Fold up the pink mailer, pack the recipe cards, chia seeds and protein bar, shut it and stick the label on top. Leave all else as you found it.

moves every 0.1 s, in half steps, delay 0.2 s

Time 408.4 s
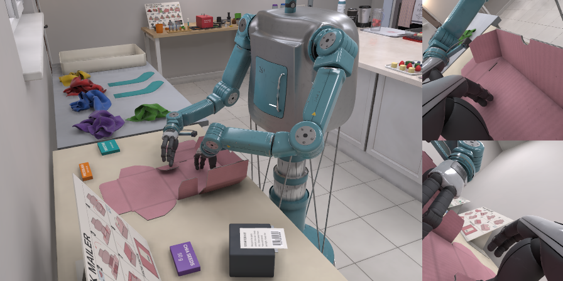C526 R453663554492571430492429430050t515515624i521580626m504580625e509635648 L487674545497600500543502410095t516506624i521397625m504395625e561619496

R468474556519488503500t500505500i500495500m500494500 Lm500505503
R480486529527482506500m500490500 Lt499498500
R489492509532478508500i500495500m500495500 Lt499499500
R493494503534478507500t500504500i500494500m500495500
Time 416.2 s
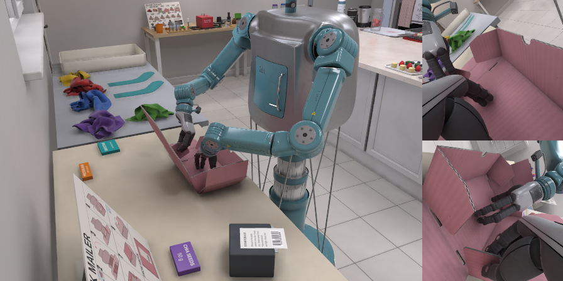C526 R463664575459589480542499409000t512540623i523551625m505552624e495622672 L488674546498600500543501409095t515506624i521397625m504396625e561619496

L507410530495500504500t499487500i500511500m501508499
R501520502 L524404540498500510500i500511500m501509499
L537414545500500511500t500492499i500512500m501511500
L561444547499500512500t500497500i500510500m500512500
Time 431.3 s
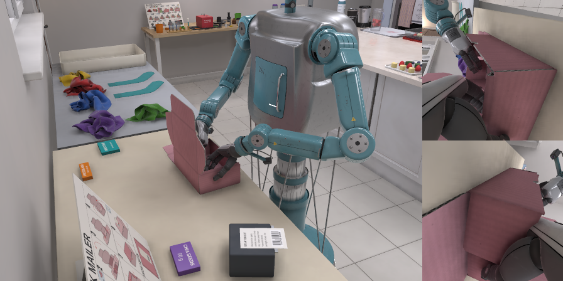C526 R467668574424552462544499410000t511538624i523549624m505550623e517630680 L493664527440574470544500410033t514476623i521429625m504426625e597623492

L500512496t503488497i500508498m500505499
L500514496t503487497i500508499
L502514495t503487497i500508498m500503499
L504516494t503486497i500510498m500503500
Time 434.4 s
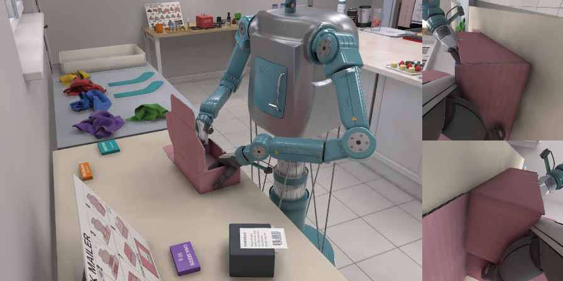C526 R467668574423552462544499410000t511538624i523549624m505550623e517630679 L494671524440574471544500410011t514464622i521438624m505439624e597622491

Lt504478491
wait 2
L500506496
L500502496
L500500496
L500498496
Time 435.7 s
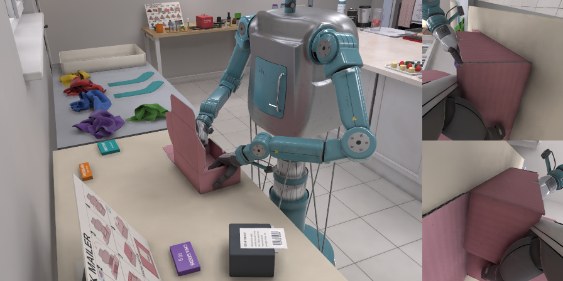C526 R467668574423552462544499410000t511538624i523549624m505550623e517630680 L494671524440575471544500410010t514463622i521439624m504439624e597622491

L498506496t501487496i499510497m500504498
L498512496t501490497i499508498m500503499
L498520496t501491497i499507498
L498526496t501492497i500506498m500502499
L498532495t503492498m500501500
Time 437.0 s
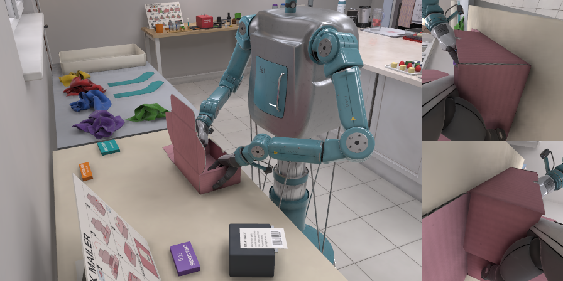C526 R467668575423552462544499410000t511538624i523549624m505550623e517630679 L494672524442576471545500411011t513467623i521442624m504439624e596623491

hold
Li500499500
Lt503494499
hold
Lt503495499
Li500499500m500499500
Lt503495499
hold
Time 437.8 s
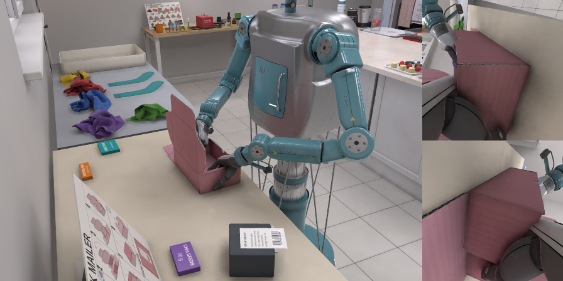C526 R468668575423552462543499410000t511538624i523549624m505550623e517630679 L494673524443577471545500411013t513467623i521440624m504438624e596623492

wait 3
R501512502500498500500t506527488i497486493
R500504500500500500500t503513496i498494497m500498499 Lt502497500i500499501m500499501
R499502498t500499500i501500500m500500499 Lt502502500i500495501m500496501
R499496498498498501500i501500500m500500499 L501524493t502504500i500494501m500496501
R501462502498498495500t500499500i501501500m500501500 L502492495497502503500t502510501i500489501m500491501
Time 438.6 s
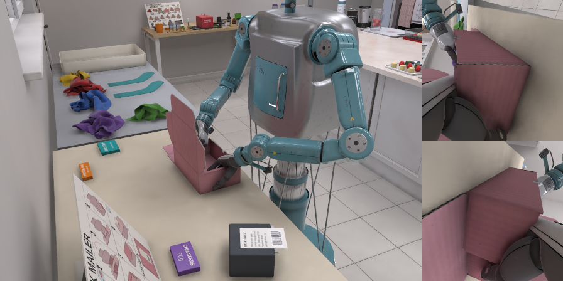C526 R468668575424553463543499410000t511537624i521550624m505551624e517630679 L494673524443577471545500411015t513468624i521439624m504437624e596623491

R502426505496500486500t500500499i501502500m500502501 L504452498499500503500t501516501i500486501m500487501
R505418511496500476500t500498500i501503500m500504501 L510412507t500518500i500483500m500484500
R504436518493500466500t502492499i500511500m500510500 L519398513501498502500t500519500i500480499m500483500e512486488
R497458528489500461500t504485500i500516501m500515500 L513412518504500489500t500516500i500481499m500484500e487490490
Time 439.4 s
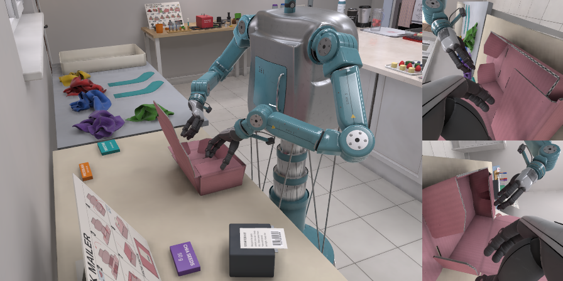C526 R468651581445572457540477411036t514520624i523570625m505572625e505618690 L497650529451583475545500411078t515499625i521405625m504407626e593619487

R485498531490500478500 L483498516512502477500
R489500525491500480500 L486500513510500483500
R489500525491500480500 L486498513510500483500
R485500531489498474500 L481502517513500475500
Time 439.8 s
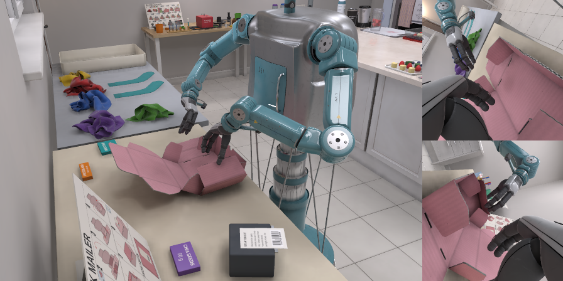C526 R465650588460576450535462414052t515513624i521580625m505580625e496603698 L493649533468593483544499410078t515500625i521407625m504407626e580620488

R483498540484498468500 L477506521515500469500
R480500548480498465500 L474522525518500466500
R477506552482498464500 L474542525518502466500
R473518553484498463500 L481574515512502477500
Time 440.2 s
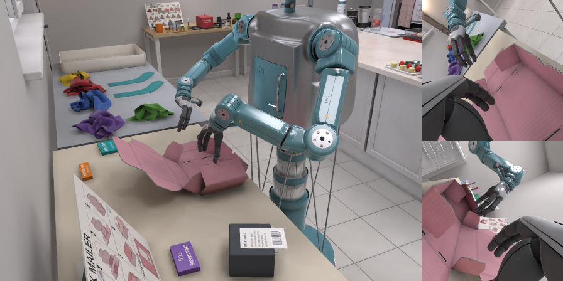C526 R462650596475578443527448419052t515513624i521580625m505580625e500604700 L490650537486599493544500410078t515500625i521407625m504407626e570619491

R468534556484498463500 L490612502506500489500
R465558559485498465500 L503622492
R500498491502500504500 L497502497503500501500t497502499i500501500m500501499
hold
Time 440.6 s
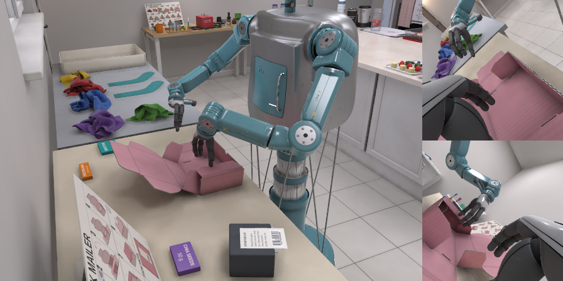C526 R459654606493575434515435425052t515513624i521580625m505580625e505610698 L486656542500600498543498410075t517497625i521407625m504407626e560620497

R515474476 Lt496503499
hold
Lt498502500
R499500498502500499500t500502500i500499500m500498500 L499504498
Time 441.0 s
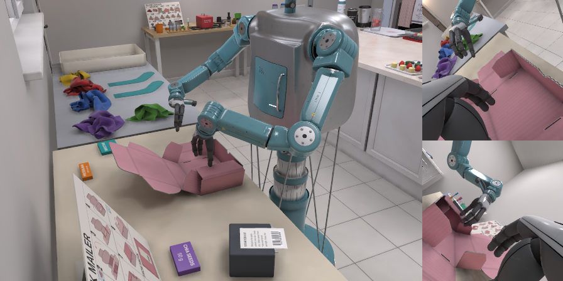C526 R459653605492575434516436425052t515513624i521580625m505580625e505610698 L486656542501600499544498410076t515499624i521407625m504408625e559619497

R503488483514496502500m500499500 L491480509502506504500i500499500m500499500
R506472464527492506500t501510499i500494499m500497499 L479452522503512503500
R506464454535490509500t500504500i500497500m500496500 L481454522503510503500
R504468450537488510500t500504500i500495500m500495500 L491478510t501499500
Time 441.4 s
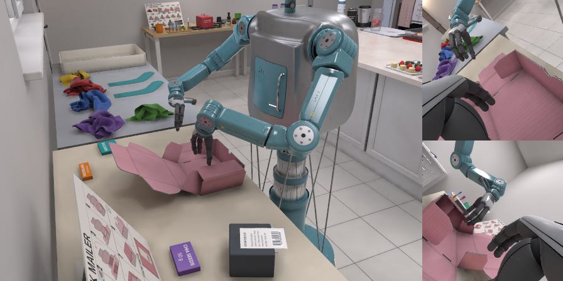C526 R459652603493579439518441421050t515514624i521579625m505579625e504608699 L484653543500600499541500409078t514501624i521407625m504407625e558619497

R499478444539488509500t500502501m500496501
R490490434539490509500t500507500i500496500m500498500 L500500500
R483500427537490510500t500499500i500500501
R479506424537490510500t500503499i500498500m500497499e436504400
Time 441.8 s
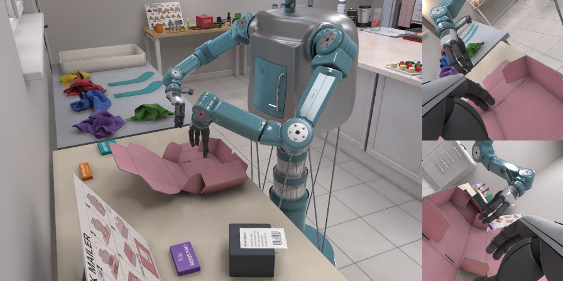C526 R459647592491592461528465411038t516520624i521573625m505574626e490600695 L483648546499600500538501408078t514500624i521407625m504407625e554617498

R480508421537490510500t500498500i500499500m500499500
R481506423537490510500i500499500
R487504447525494506500i500501500
R492500477511498504500
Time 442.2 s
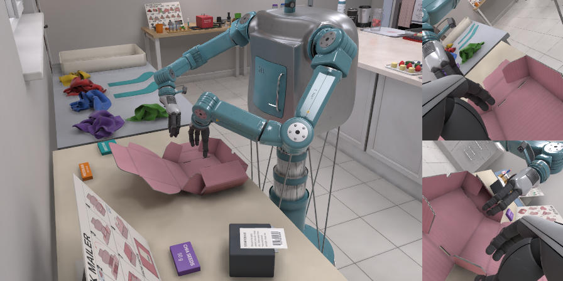C526 R455648578486598486536492407035t515522624i521572625m505572625e477600675 L483649546499600501538501408078t514500624i521407625m504407625e554617498

hold
R501500502
hold
hold
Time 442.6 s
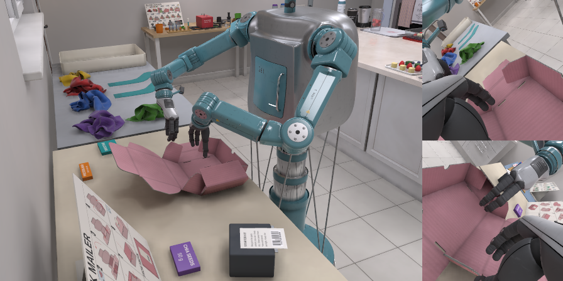C526 R454648573484599494538500408036t515521624i521573625m505572625e473600664 L483649546499600501538501408078t514500624i521407625m504407625e554617498

hold
R501498502
hold
R501500502
hold
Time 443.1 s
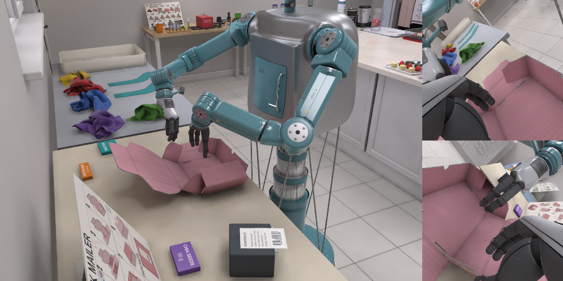C526 R454648573484598493538500408037t515521624i521573625m505572625e473600665 L483649546499600501538501408078t514500624i521407625m504407625e554617498

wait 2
R503516501500498500500t500499500i500501500m499502500 L518536507497500497500t501495500i500505500m500505500
R505532502t499500500i500499500m499500500 L534574513493498494500t501492501m500502501
R506542499i500499500 L534598511t501496500i500502500m500502500
R504542498t500502500i500498500m500497500 L519598504497500499500t500499500i500502500m500502500
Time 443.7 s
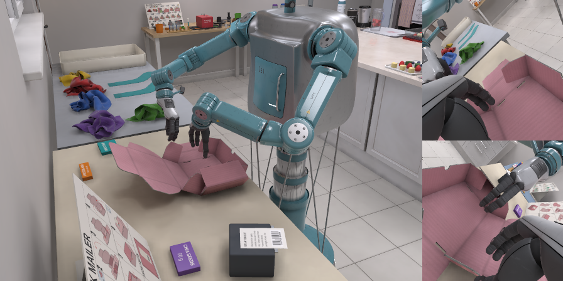C526 R454649573484598493538500408037t515521624i521573625m504573625e473600665 L484651546499600500538500408076t514499624i521408625m504408625e555618499

R501540497t501503500m500499500 L509582500
R500536496t501509499i500495499m500497499 L504560500
R502528495t500504500i500496500m500496500 L507544497
R503522497t500505499i500496499m500497499 L513538494
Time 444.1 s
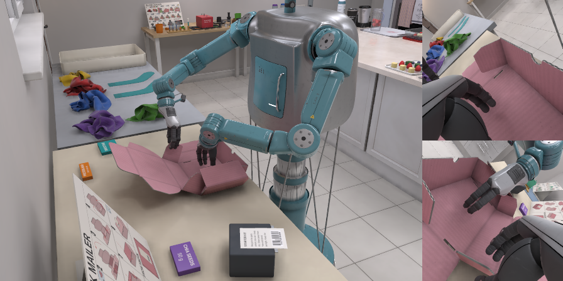C526 R455658573484599493539500408034t515522624i521571625m504571625e475604664 L489670547502600497539497408068t515494624i521412625m504411625e561623502

R501514497t501512497i500491498m501495499 L514534492
Rt500501500i500499500m501500500 Li501500501
Rt500504499i500497500m500498500 L510532493i501500501m500500501
Rt499496501i500503501m500501500
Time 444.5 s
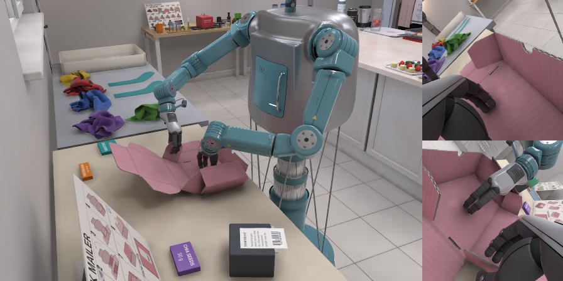C526 R456662573484598493539500408021t516530623i521565624m504567624e476606663 L489674547499600500539500408067t515494624i520412625m504412624e563624502

Rt500506499i500496500m500497500 Lt501501501
Rt499499502i500499501m500497501 Li502500501m501500502
Rt500500502i500498501
Rt500500501i500497500m500496500
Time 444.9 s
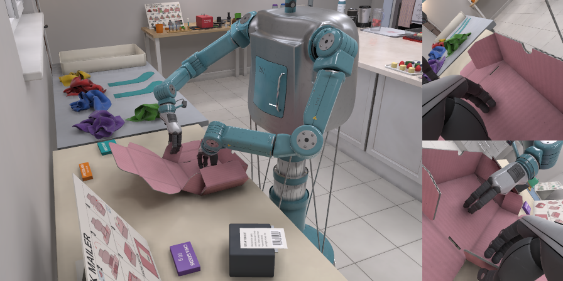C526 R456662573484598493539500408018t516532623i521564625m504566624e476606662 L489674547499600500539500408067t515494624i520412625m504411625e563624502

Rt500504500i500495500m500495500
Rt500505500i500495500m500495500 Li501499500m500500501
Ri500496500m500495500 Lt500497500i500502500m500502500
Rt500504500i500495500m500495500 Lt500494500i500503500m500503500
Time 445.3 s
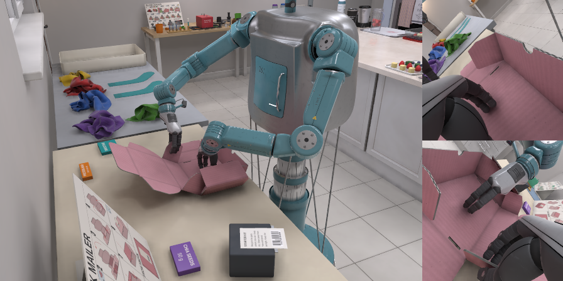C526 R455662573484598493539500408011t515534624i521560625m504561625e476606663 L489674547499600500539500408067t515494625i521412626m505412625e563624502

Rt500504500i500495500m500495500
Rt500499500i500495500m500500499 Lm500502500
Rt501510496i500494497m500496497 Lt500496500
Rt502521491i499488494m500493496 Lt500497500i500502500
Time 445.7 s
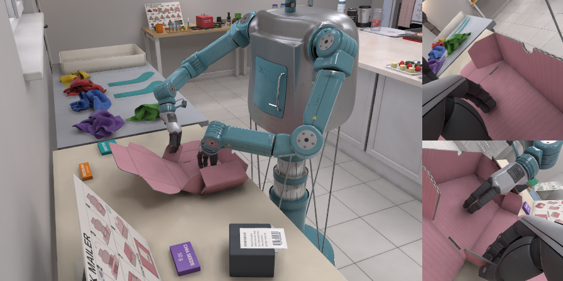C526 R456662572484598493539500408003t515538625i521555626m504557626e476606663 L489674547499600500539500408067t515494625i521412625m504412625e563624502

Rt503528487i498483491m500490496 Lt500498500m500502500
hold
Rt503524489 Lt500499500m500501501
R499502503502500504500t503525488m501490495 Li501501501
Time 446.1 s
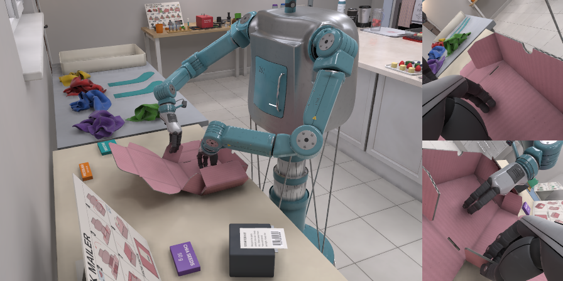C526 R456662572484598493539500408000t515541623i523553625m504557625e476606662 L489674547499600499539500408067t515494624i520412625m504411625e563624502

R517502503498500514500
R539504504492500526500
R552512508490500531500 L510532493493500494500t501500500
R553520511491500528500
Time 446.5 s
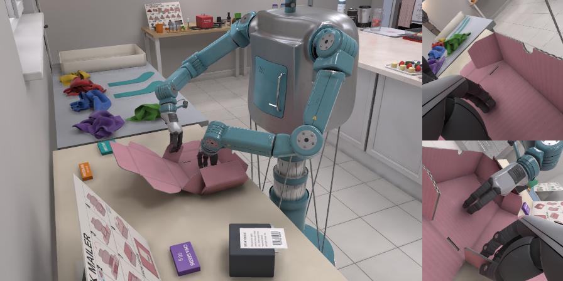C526 R457662572480598491539500408000t516540624i527551624m504556625e476606664 L489674547499600500539500408067t515493624i520411625m504411625e563624502

R550530515492500521500t504525488i492484492m500493497
R544538515495498513500 L508528494
R534540511498498505500 L501506497
R522538505 L496478502t501497500i501502500m500503500
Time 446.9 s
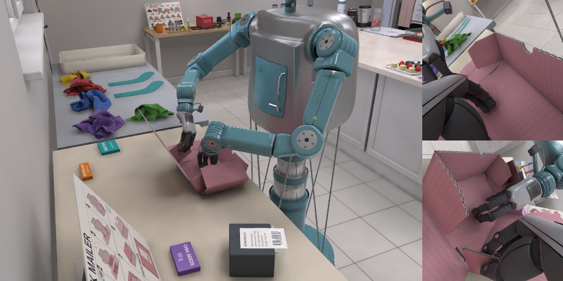C526 R466663574461590484538500408000t515540623i526551624m504554623e483610673 L489674547499600500539500408067t515494624i520411625m504411625e563624502

R512528503502500499500t507525488i495483491 L502442510496500500500t500488500i500509500m500507500
L513412518498500505500t501478498i500514499m500509499
R503516501 L529406522498500510500t502471495i499520498m500512499
Rt509525489i500483492 L543412527499500512500t500504500i501500500m500502500
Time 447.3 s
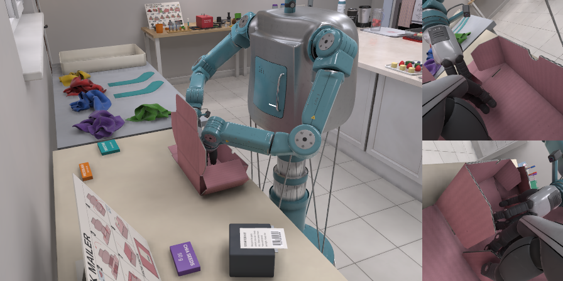C526 R470668575457589481539499408000t514541623i523552625m504554623e486613675 L489668548500600498539498408060t516490624i521415626m504414625e562623501

L565440532499500512500t499514502i500493501
Ri502484493 L582470538497502512500
L561490528497502508500i500497500
L525498511
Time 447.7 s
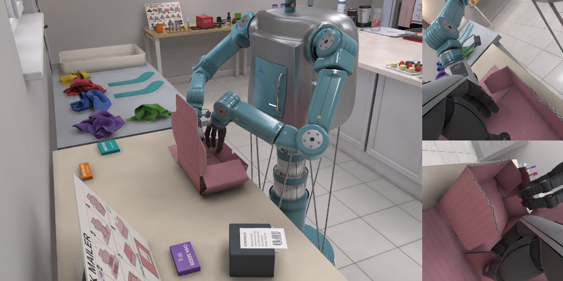C526 R471668575458589482539500408000t512541623i517552624m504554624e487613675 L498651554492600496540500408043t516480624i521423625m504421625e567623497

hold
Rt511525488
R499500498500500500500 L499500498500500500500
hold
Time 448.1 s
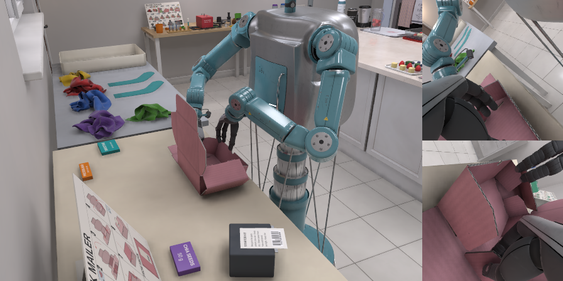C526 R471668575458589482539500408000t512541623i517553625m504554624e487613675 L506650557488599495539500408052t515487625i521420625m504420625e573624496

hold
hold
hold
L538502516498500505500
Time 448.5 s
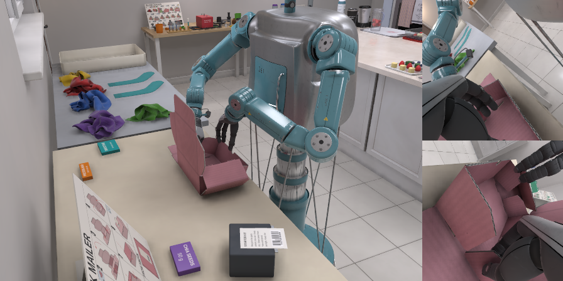C526 R471668574458589482539500408000t513541623i517553625m504554624e486613675 L506650557488599495539500408052t515487625i521420625m504420625e573624496

Ri503483492m500494498 L574508528496500511500
R501504502 L578522529496502511500
L555540519497502508500
L526558510
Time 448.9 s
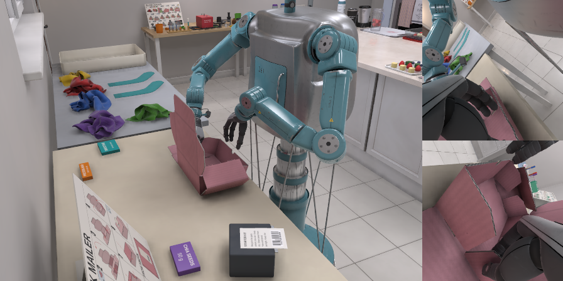C526 R471668574458589481539499408000t513541623i516553625m504554625e486613675 L515651560483598493539500408052t515487625i521420625m504420625e579625496

R500506500501500502500 L507564501
R501508502498500510500 L483542492
R503510501493500518500 L463514486
R503514501491502524500 L458498484
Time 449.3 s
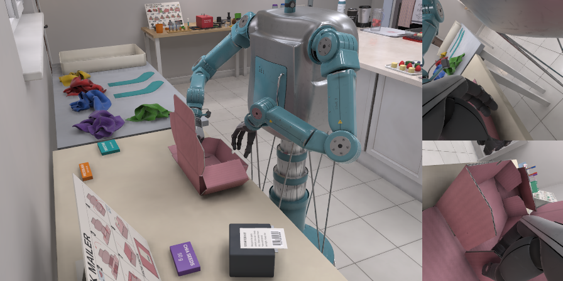C526 R471668574457588481539500408000t513541623i517553625m504554625e487613675 L520662562481598492538500408052t515487625i521420625m504420625e589627496

R504514500491502524500 L465496485
R504514500491502524500 L472496486m500500501
R504516500490500526500 L475498489
R504520500489500529500 L484500494
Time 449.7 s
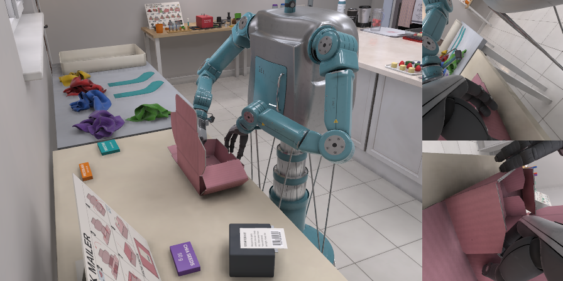C526 R471668574443578476539500408000t512541623i517553625m504554625e492617677 L513662559481598492538500407052t515487625i521420625m504419625e584626496

R504522500488500532500 L492500497
R503522503487502534500
R503520503488500532500 L501498497497500499500
R502518504494500520500 L514480492485500496500
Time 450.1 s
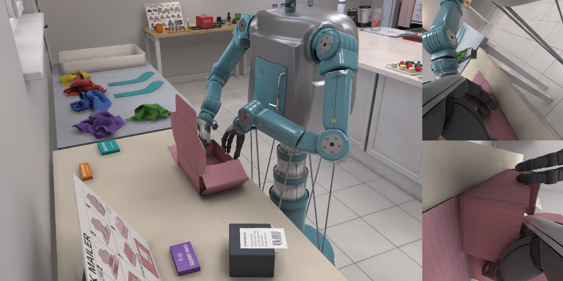C526 R471669574428562469539499408000t513541623i517552624m504554625e502623680 L510662558481598492538500407052t515487625i521420625m504420626e582626496

Rt505525489i503484493m501493496 L527460482474500490500
R500518504 L525446463477498482500
L514442439489496474500
L498446418503496472500e480462461
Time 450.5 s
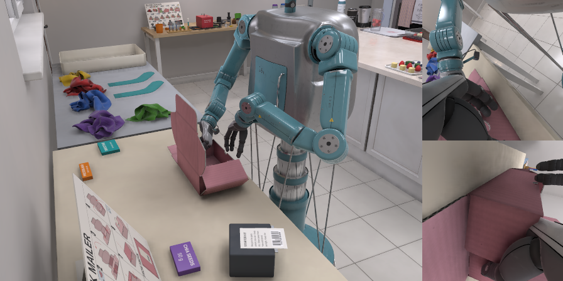C526 R472669574422554467538499408000t513541623i517553624m504553625e511627680 L514656555485597481538488408052t515487625i521420625m504419626e579625495

L485456406517496475500e500462456
L477472405527496488500e529466457
L476488408534496502500e552472464
L479502419533498516500
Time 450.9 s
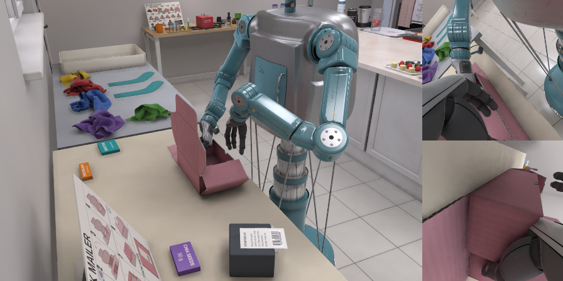C526 R472669574422554467538499408000t513541623i517553624m504553625e510627680 L514646538502599486538486408052t515487625i521420625m504419626e575618488

L480510430531498521500
L480514435529498522500
L480514435530498524500
L482514436530500524500
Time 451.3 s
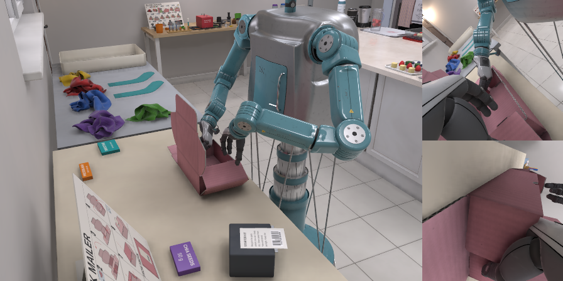C526 R472669574422554467538499408000t513541623i517553624m504553625e510626680 L510646524494600507539509408052t515487625i521420625m504420626e586614482

L483514442528500523500
L488510464517500514500
L493504485
hold
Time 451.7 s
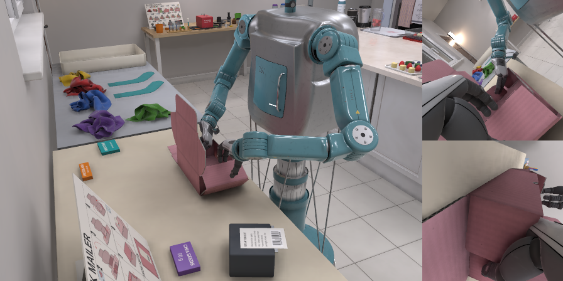C526 R472669574422554467538499408000t513541623i517553624m504553625e510626680 L505649511477593530536537414052t515487625i521420625m504420626e591615483

hold
hold
R497516503t506526488 L491518491497492512500t500505500i500495500m500495500
L485534481495486524500t500511500i500489500m500489500
L487534482508488527500t500511500i500489500
